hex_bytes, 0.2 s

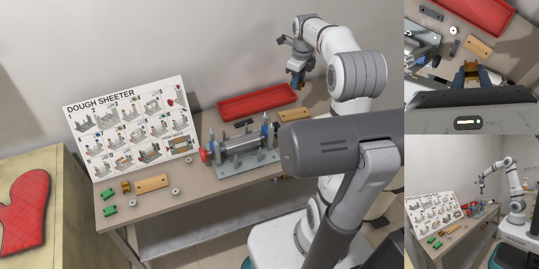R 266 744 859, 0 100 0, 67 0 74, 27. Base. Camera 1697, -8 75 65, 99 10 0

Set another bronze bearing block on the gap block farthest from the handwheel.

8015F57977FD8149C3FFF800800800
